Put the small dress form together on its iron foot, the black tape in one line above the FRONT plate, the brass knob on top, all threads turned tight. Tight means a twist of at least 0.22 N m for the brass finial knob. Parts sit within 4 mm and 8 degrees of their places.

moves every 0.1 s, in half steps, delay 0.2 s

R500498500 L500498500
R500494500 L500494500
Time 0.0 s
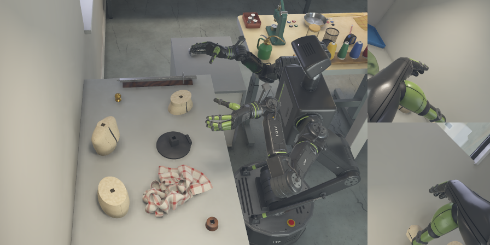C548 R532807642436494424426479564096t515488623i521606624m504606625r487607622l472604602e631869683 L535765512404504528528513595096t515512623i521394624m504394625r487393622l472396602e601797455

R502486499e500488500 L502486499e500488500
R502472499e502474499 L502474499e502474499
R502460499e500462500 L502462499e500462500
R500452500e494458502 L500452500e498458501
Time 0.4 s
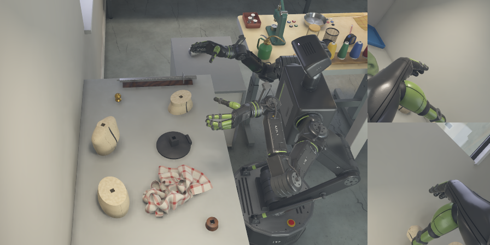C548 R532805642436494424426479564096t515488623i521606624m504606625r487607622l472604602e630868684 L535762512404504528528513595096t515512623i521394624m504394625r487393622l472396602e601796455

R500448500e492456503 L500448500e497456503
R500456500e498458501 L500454500e500458500
R502460499e502460499 L502458499e500458500
R502460499e502460499 L502460499e500460500
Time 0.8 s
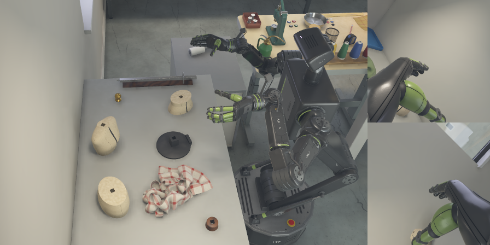C548 R532794642436494424426479564096t515488623i521606624m504606625r487607622l472604602e629859684 L535752512404504528528513595096t515512623i521394624m504394625r487393622l472396602e601787455

R502458499e500460500 L502458499e500460500
R502458499e498460501 L502458499e500460500
R502460499e500462500 L502462499e500462500
R500462500e502462499 L502462499e500462500
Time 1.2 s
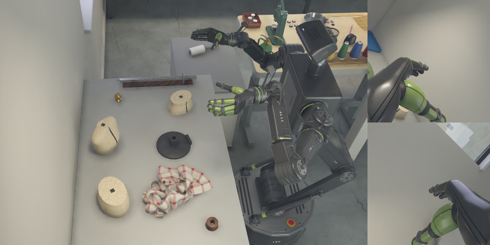C548 R532785642436494424426479564096t515488623i521606624m504606625r487607622l472604602e629850684 L535743512404504528528513595096t515512623i521394624m504394625r487393622l472396602e601778455

R500460500e499460498 L502458499e500460500
R502458499e500460500 L502456499e500458500
R502458499e502460499 L502460499e500460500
R502458499e502460499 L502462499e500460500
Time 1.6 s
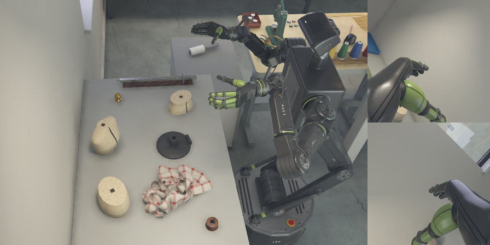C548 R532777642436494424426479564096t515488623i521606624m504606625r487607622l472604602e629841684 L535734511404504528528513595096t515512623i521394624m504394625r487393622l472396602e601769455

R502462499e506460498 L502462499e502460499
R502474499e511468494 L503472501e501468497
R502484499e507482495 L504484500e501482497
hold
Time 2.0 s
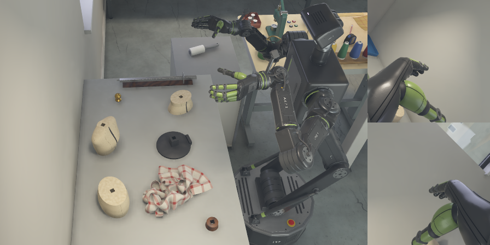C548 R532769642436494424426479564096t515488623i521606624m504606625r487607622l472604602e630832684 L535727512404504528528513595096t515512623i521394624m504394625r487393622l472396602e601760455

R504498500
L502496499
hold
R502496499t500501500i500499500m500499500r500499500l500499500
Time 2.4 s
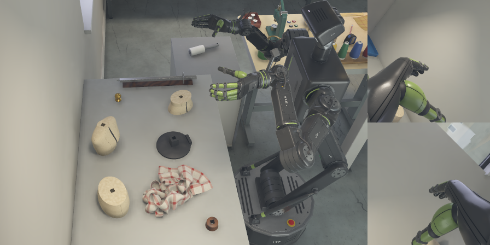C548 R532768642436494424426479564096t515488623i521606624m504606625r487607622l472604602e631830683 L535726512404504528528513595096t515512623i521394624m504394625r487393622l472396602e601758455

R495504504502502495500t500512501i500488501m500488500r500488500l500491505
R485518512509504488500t500511501i500487501l500492504
R475532520512508481500t500515501i500487501m500488500r500489500
R467544525516510473500t500513500i500488500m500488500r500489500l501490504
R463548526519510470500t500513500i500489500m500488500r500488500l500487502
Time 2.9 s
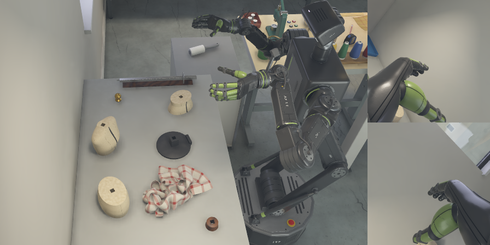C548 R530770643435499424426481564084t515497624i521595625m504597625r488597622l472598606e630828685 L535726511404504528528513595096t515512623i521394624m504394625r487393622l472396602e601758455

R462550529519512470500t500512500i500490500m500488500r500488500l500487501
R461550527519512470500t500505500i500496500m500495500r500494500l500495500
R460550525519512470500t500503500i500495500m500495500r500495500l500498499
R460548525519512470500t500498500i500499500m500499500r500496500
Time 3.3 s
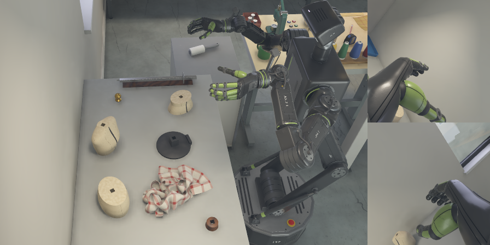C548 R521782649431523431428488568056t515512624i521582626m504583625r488584622l473582610e627822691 L535726512404504528528513595096t515512623i521394624m504394625r487393622l472396602e601758455

R461548527519512470500t500508499i500495499m500497499r500497500
R461550527519512470500t500500499i500499500m500499500
R461548527519512470500t500510499i500494499m500497499
R460548525519510470500t500498500i500501500m500499500 L504498499
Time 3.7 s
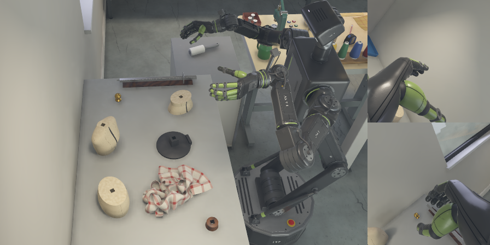C548 R512795655434548442432494573049t515515624i521578625m504579625r488578622l473580609e619814695 L535726512404504528528513595096t515512623i521394624m504394625r487393622l472396602e601758455

R460550525519510470500
R460550523519512472500t500496501
R458550524519512472500
R458552524519512470500
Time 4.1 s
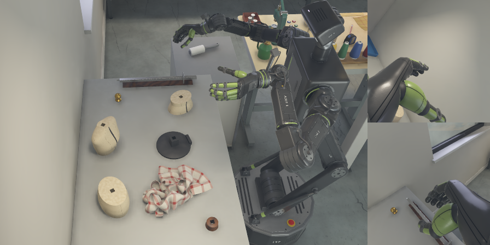C548 R503808662443570456438499578044t515518624i521576625m504577625r488578622l473580609e608809694 L535726512404504528528513595096t515512623i521394624m504394625r487393622l472396602e601758455

R458552524519512470500
R458552524519512470500
R458552524518510472500
R463546520516510475500
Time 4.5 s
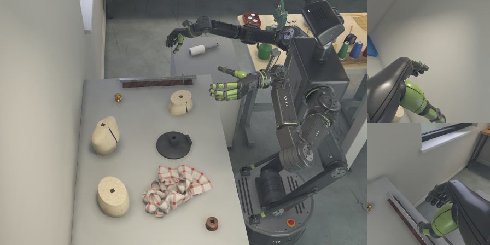C548 R494820669458586472445500584046t515516625i521577625m504577625r488578622l473580609e594808687 L535726512404504528528513595096t515512623i521394624m504394625r487393622l472396602e601758455

R470538517513508478500
R481522511510506486500
hold
R503498501
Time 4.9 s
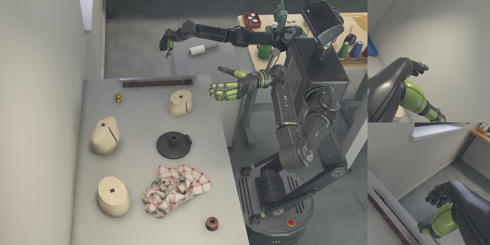C548 R486831674475596485451501587046t515516625i521577625m504577625r488578622l473580609e582806678 L535726512404504528528513595096t515512623i521394624m504394625r487393622l472396602e601758455

hold
hold
hold
hold
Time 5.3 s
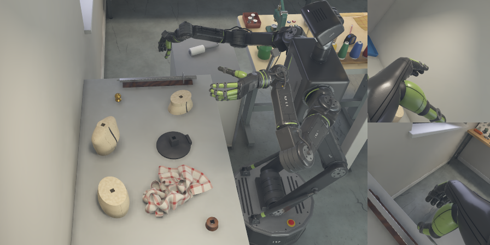C548 R485832675477597488452500588046t515516625i521577625m504577625r488578622l473580609e581805676 L535726512404504528528513595096t515512623i521394624m504394625r487393622l472396602e601758455

R504496499
hold
hold
hold
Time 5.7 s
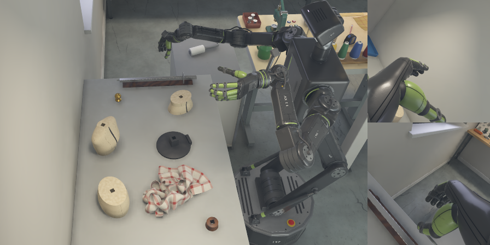C548 R485832675477597488452500588046t515516625i521577625m504577625r488578622l473580609e581805676 L535726511404504528528513595096t515512623i521394624m504394625r487393622l472396602e601758455

hold
B502503498
B508512492
B515524485
B522534478
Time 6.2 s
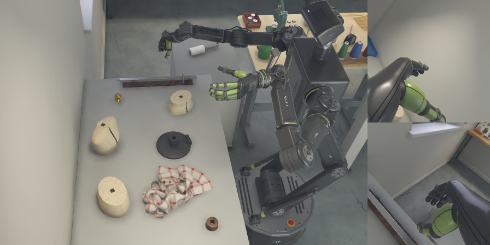C548 R485832675477597487453500588046t515516625i521577625m504577625r488578622l473580609e581805676 L535725512404504528529513595096t515512623i521394624m504394625r487393622l472396602e601758454

B528542473
B532548469
B534551467
B534549468
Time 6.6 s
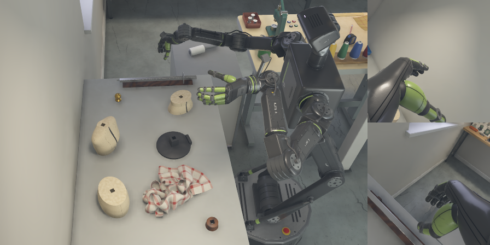C548 R483832671476597489458500591046t515516625i521577625m504577625r488578622l473580609e578805665 L523726504406504534534513593096t515512623i521394624m504394625r487393622l472396602e586759443

B531545471
B526539474
B521531479
B513520487
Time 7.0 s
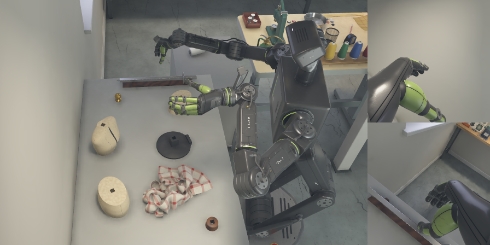C548 R479832663476597492467500594046t515516625i521577625m504577625r488578622l473580609e574805650 L501726494410504543543512589096t515512623i521394624m504394625r487393622l472396602e559758428

B505509495
hold
hold
hold
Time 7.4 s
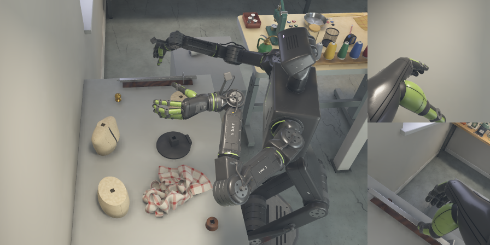C548 R477832661475597493471500596046t515516625i521577625m504577625r488578622l473580609e572806644 L492726490412504547547512587096t515512623i521394624m504394625r487393622l472396602e546758423

hold
hold
hold
hold
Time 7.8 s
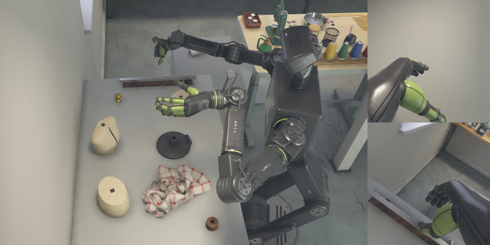C548 R478832662475597492471500596046t515516625i521577625m504577625r488578622l473580609e572805643 L494725492412504547547513587096t515512623i521394624m504394625r487393622l472396602e547758422

hold
hold
R509520501500504500500t500501499m500501500r500498500l500498500
R513546500500510500500t500506499i500498500m500499500r500496500l500496500
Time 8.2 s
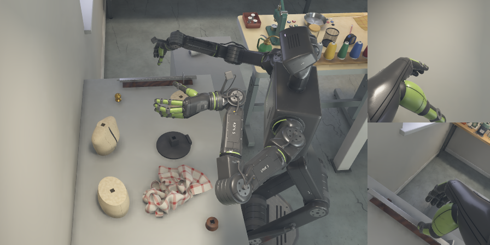C548 R478832662475597492471500596046t515516625i521577625m504577625r488578622l473580609e572805643 L493726491412504547547513587096t515512623i521394624m504394625r487393622l472396602e547758422

R517566500500514500500t500504500i500496500m500496500r500496500
R520576503500518500500t500503500i500499500m500499500r500496500l500496500
R520578503500518500500t500507499i500497500m500498500r500496500l500497500
R517574500500514500500t500503500i500496500m500496500r500495500l500495500
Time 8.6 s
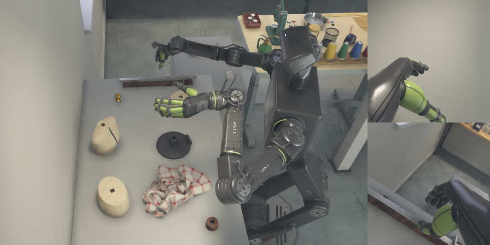C548 R480841662475597494478500597041t515520624i521575625m504576625r488575622l473577609e574810642 L493726491412504547547513587096t515512623i521394624m504394625r487393622l472396602e547758422

R506564500500508500500t500503500r500496500
R497550499500504500500t500501501i500496500m500496500r500497500l500496500
R493538498t500502500i500496500m500496500
R492530496t500501500i500499500m500500501r500497500l500497500
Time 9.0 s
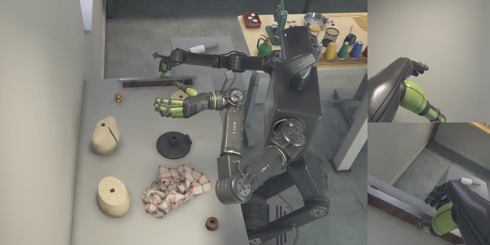C548 R483858663474597496488501599033t515524624i521571625m504572625r488570622l473572609e576816639 L494726491412504547547513587096t515512623i521394624m504394625r487393622l472396602e547758422

R496516500t500506499i500497500m500499500r500497500l500497500
R500504500t500503500i500496500m500495500r500495500l500495500
R502498499t500503500r500495500
Rt500502501i500496500r500494500l500496500
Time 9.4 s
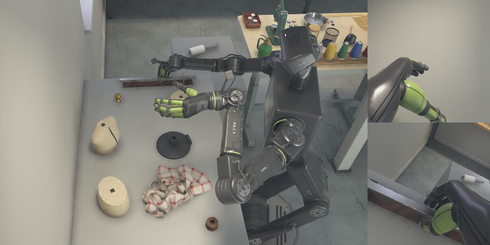C548 R481865662474597496488501599028t515526624i521568625m504570625r488566622l472568609e574817636 L493726491412504547547513587096t515512623i521394624m504394625r487393622l472396602e547758422

R502498499t500503500i500496500m500495500r500494500l500496500
R502500499t500503500i500496500m500495500r500494500l500496500
Rt499500500i500496500m500495500r500494500l500496500
Ri500496500m500495500r500499499l500496500
